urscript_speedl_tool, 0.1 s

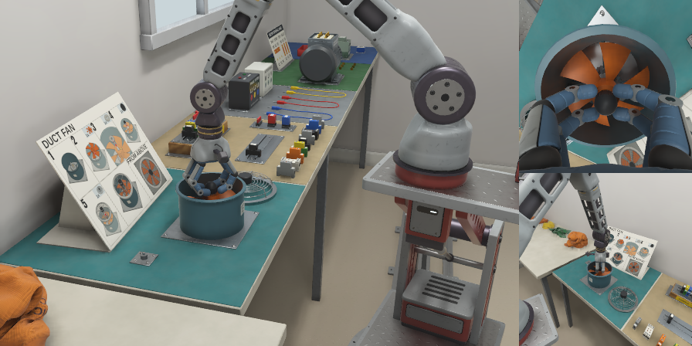R -118 620 1307, -1 100 0, -89 -1 -46, 19, tips 19 -17 131, 18 17 130, -18 17 131, -18 -17 131. Base. Camera 713, 0 40 92, 100 0 0

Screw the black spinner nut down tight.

speedl(in_tool([0.000, 0.000, 0.000, 0.02, 0.04, -2.14]), a=5)
rq_move(217)
set_thumb([0.000, 0.000, 0.000])
set_index([0.000, 0.000, 0.000])
set_middle([0.000, 0.000, 0.000])
set_ring([0.000, 0.000, 0.000])
set_base([0.000, 0.000, 0.00])
